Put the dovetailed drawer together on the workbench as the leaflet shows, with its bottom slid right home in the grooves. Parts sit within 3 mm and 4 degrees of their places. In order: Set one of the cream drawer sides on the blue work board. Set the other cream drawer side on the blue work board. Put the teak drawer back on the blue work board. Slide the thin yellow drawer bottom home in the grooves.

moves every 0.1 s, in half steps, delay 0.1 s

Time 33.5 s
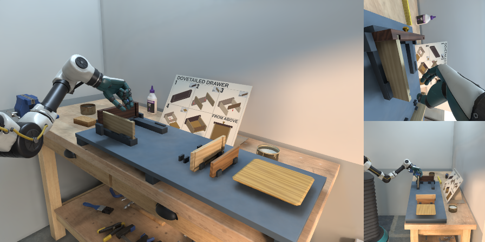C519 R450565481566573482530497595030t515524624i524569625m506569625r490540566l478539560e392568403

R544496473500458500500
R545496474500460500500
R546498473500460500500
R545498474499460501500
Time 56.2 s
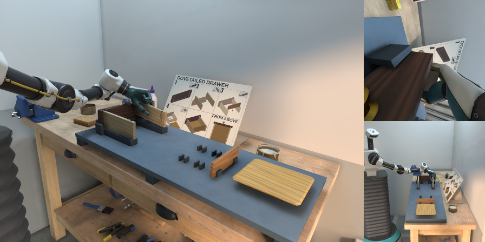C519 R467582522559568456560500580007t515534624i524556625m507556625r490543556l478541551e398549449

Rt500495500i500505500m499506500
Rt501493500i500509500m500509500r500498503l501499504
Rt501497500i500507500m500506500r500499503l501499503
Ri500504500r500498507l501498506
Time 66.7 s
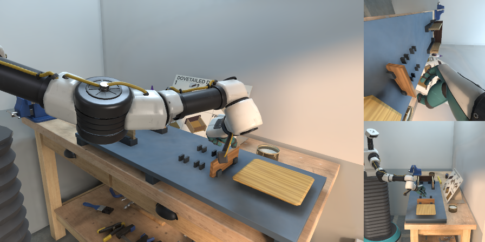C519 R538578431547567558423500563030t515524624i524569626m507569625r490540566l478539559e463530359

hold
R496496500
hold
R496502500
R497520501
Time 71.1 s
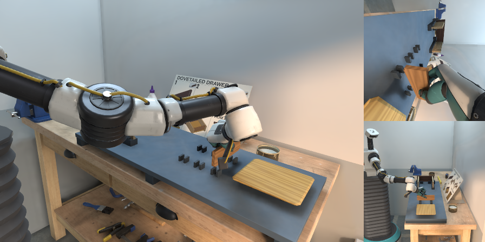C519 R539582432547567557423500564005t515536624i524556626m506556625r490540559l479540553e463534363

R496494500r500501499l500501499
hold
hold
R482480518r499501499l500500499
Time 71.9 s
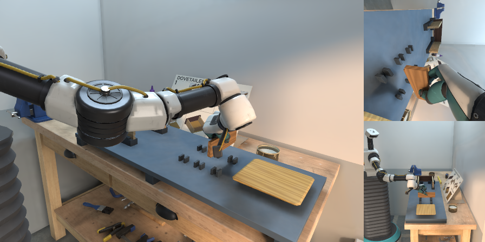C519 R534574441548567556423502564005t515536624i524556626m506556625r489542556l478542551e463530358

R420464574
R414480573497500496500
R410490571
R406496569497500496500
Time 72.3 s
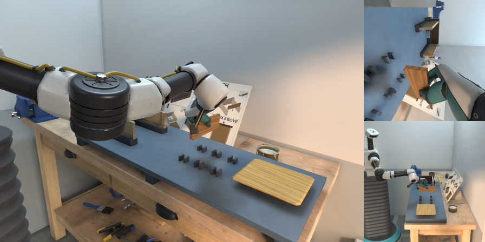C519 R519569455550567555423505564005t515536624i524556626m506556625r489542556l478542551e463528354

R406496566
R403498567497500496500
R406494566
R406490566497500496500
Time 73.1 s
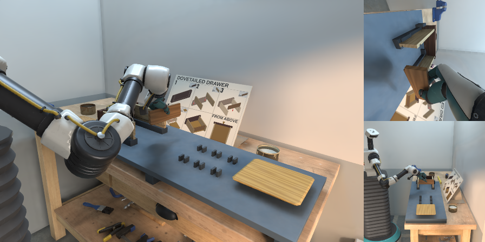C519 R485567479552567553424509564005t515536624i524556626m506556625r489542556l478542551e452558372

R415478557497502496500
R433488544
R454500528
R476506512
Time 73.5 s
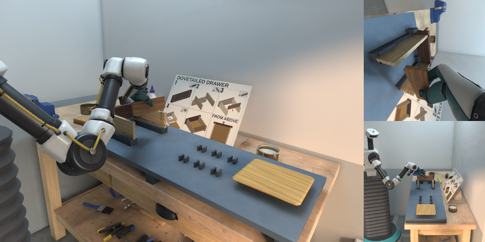C519 R468564491554567551424512564005t515536624i524556626m506556625r489542556l478542551e435573395

R492504503
hold
R498498499
hold
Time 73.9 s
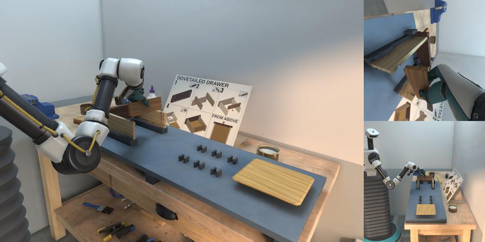C519 R466565492554567551424512564005t515536624i524556626m506556625r489542556l478542551e433574396

hold
hold
hold
hold
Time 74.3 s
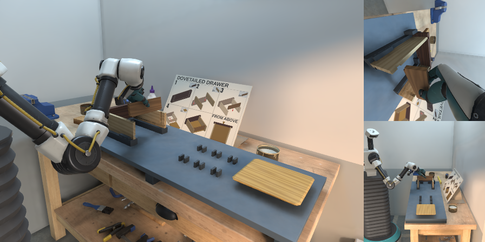C519 R466565492554567551424512564005t515536624i524556626m506556625r489542556l478542551e433574397

hold
R498498499t503516495i498491497m500492496r500501500
R500498500
hold
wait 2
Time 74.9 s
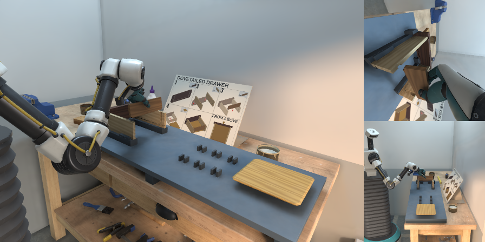C519 R467565492554567551424512564005t515536624i524556626m507556625r490543556l478542551e433574396

R499502497
R501506498
R503508499
R503506499500498500500
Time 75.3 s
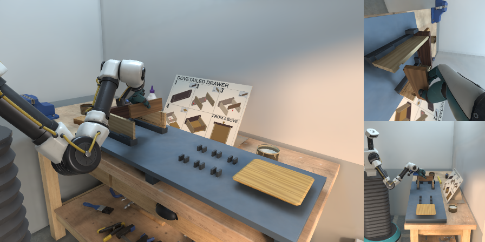C519 R467566492554567551424512564005t515536624i524556626m507556625r490543556l478542551e433574396

R500504500
hold
hold
hold
hold
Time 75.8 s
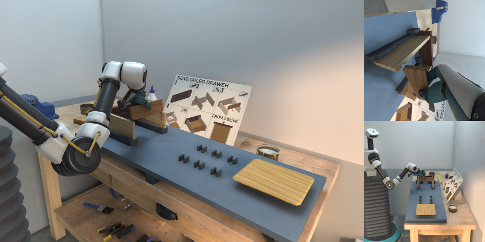C519 R468568492554567551424512564005t515536624i524556626m507556625r490543556l478542551e434574395

R494498499498500499500
R493500501
R493502501498500499500
R496502500
R496502498
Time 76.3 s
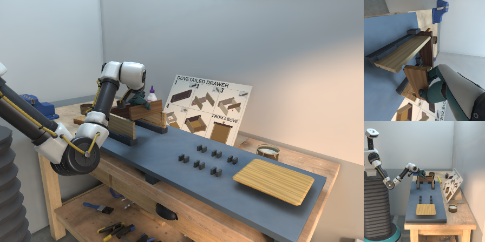C519 R467569492554567551424513564005t515536624i524556626m507556625r490543556l478542551e432575396

R498502499
R496502500
hold
R493498501
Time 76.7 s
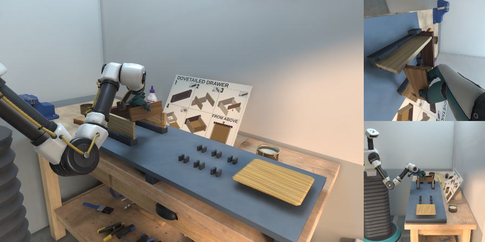C519 R467570492554567551424513564005t515536624i524556626m507556625r490543556l478542551e432575396

R494496504
R495498502502500501500
R496500500503500504500
R499502497507500508500
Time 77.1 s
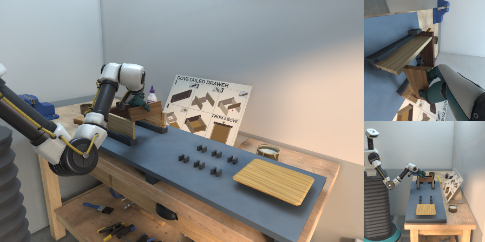C519 R466570493554567551424513564005t515536624i524556626m507556625r490543556l478542551e431576396

R502502496510500512500
R504506493511498514500
R504508493510498512500
R502506496507500508500
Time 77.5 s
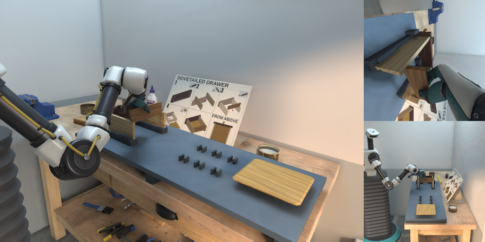C519 R467571492549568554423504564005t515536624i524556626m507556625r490543556l478542551e435574390

hold
hold
hold
R496506498
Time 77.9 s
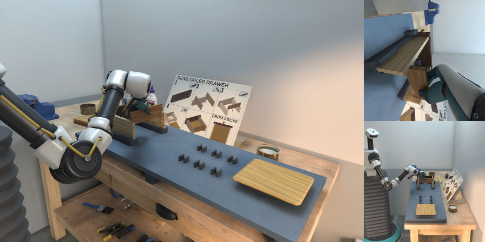C519 R467573492546568557423499564005t515536624i524556626m507556625r490543556l478542551e437574387

R495516497498500499500
R495526497
R496528500
R496526500
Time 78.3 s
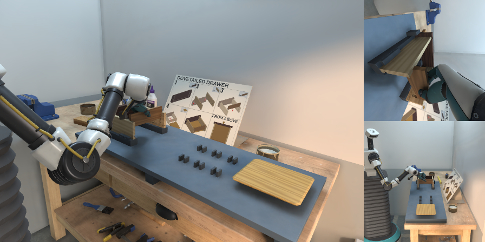C519 R467576492546569556423500564005t515536624i524556626m507556625r490543556l478542551e435575386

R496522500
R496518500
R496514500
hold
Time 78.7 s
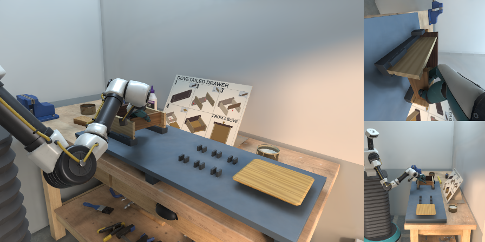C519 R467581492546569556423500564005t515536624i524556626m507556625r490543556l478542551e433577386

R496502498
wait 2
Rt503516494i498492497
Rt502510497i499500500m499496498
Rt501491502i502517503m500509502r500494511l502497505
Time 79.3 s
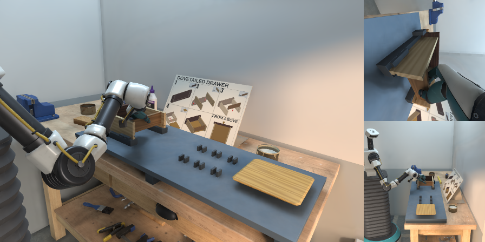C519 R467582492547568556423500564005t515536624i524556626m507556625r490543556l478542551e433577385

Rt500472503i500533503m500528504r500500541l504493525
Rt498458500i499537500m499539502r497538564l500511550
Rt500463497i498531496m497537499r495567552l494550551
Rt501476496i497519496r496557525l490568526
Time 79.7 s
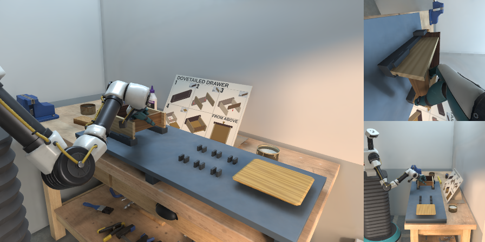C519 R467582492547568556423500564069t514504627i523589629m506588628r487553611l480539591e433577385

Ri498513496m498513497r502536501l494549502
Rm500506499r502513498l498522493
R497496501l500507496
R497488501t500508501i500489501m500491500r500492499l500493503
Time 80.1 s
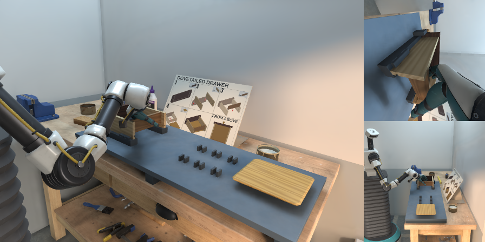C519 R467582492546569556423500564096t515488623i521605624m504606625r487606622l472601604e433577385

R497466501t500516501i500484501m500488499r500488500l500494503
R498440499t500515501i500485501m500489500r500489500l500494503
R499418497t500512500i500489500m500488500r500488500l501491503
R501414494496506507500t500513500i500489500m500487500r500489500l501483503
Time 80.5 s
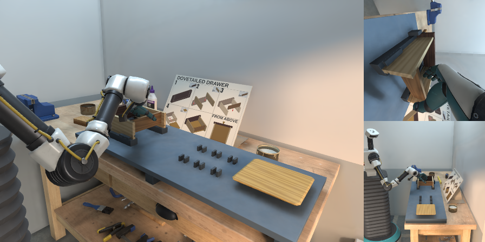C519 R467575492546569556423500564073t516503624i521589625m504594625r488594622l472595607e434575386

R511432483489516521500t500514500i500488500m500488500r500489500l500483502
R521458472481526533500t500512500i500488500m500488500r500488500l500488500
R526480466477530540500t500510500i500488500m500488500r500488500l500490500
R527488464477532540500t500509500i500489500m500488500r500488500l500490500
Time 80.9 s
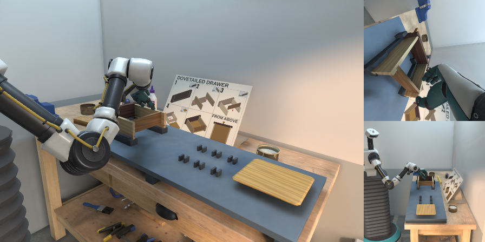C519 R470564488541580544432495573043t515518624i521574625m504578625r488579622l472576609e442569389

R526494462477534540500t500509500i500495500m500489500r500489500l500495500
R524492461478536538500t500503500i500496500m500495500r500494500l500496500
R525494459478538538500t500503500m500496500r500496500l500499500
R525494459478538538500i500497500m500499500
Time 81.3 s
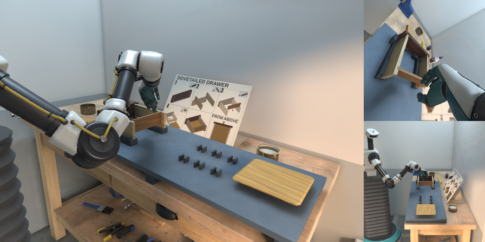C519 R475564479525594523453491588025t515526625i521566625m504567625r488567622l472568609e449562387

R525496459479538537500t500501500i500499500m500499500
R525496459480538535500t500502500
R525496459480540535500
R525498459480542535500
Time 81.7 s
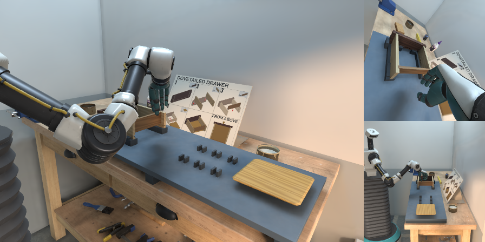C519 R480564471504600506479495598022t515528625i521564625m504565625r488566622l472568609e454556383

R525500459481544533500
R526502457481544533500
R526502457480544530500
R525506459480544530500
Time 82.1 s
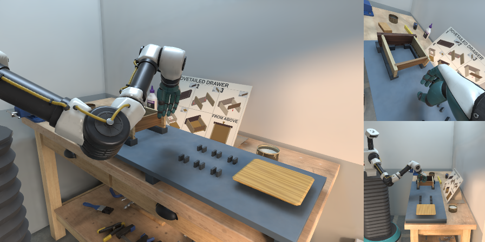C519 R484565462481598495508507599021t515529625i521565626m504565625r488566622l472568609e458550378

R525508459483544529500
R525510459483544529500
R528510458482546527500
R527512460482548527500
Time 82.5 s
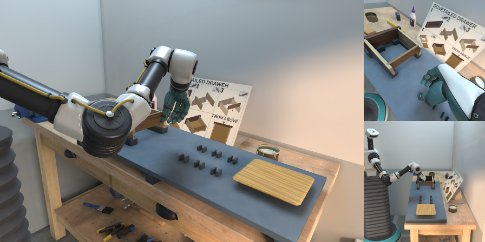C519 R489567454459591492535524591021t515529625i521565626m504565625r488566622l472568609e460545372

R527510460483548525500
R527512460483548525500
R530512459483548525500
R530512459483548525500
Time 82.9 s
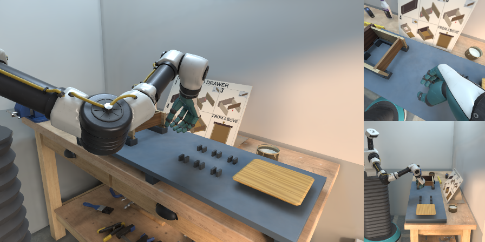C519 R494570446442581498556542572021t515529625i521565626m504565625r488566622l472568609e461541367

R530512459484548523500
R530512459485550521500
R531512457485550521500
R531510457485550521500
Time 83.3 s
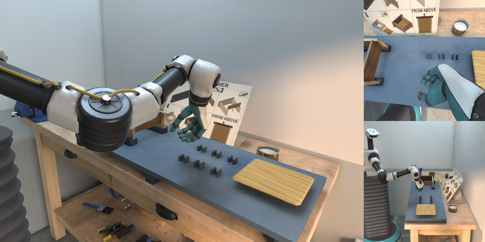C519 R501572439431572511568558545021t515529625i521565626m504565625r488566622l472568609e462537363

R531512457485550521500
R531512457483552520500
R531512457486552520500
R531512457486550520500
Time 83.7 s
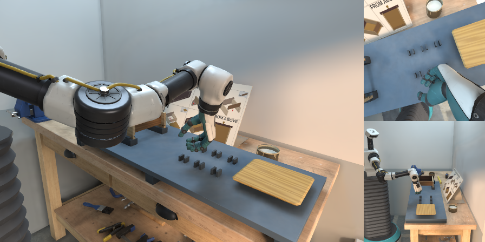C519 R507575431428563529568572514021t515529625i521565626m504565625r488566622l472568609e463533359

R532510456486550518500
R532508456485552517500
R530508455485552517500
R528508454486552518500
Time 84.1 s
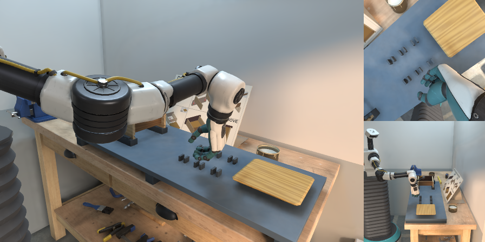C519 R515577424434558548558580484021t515529625i521565626m504565625r488566622l472568609e463529357

R528508454486552518500
R526506457487548516500
R520504465489538512500
R512500477494526508500
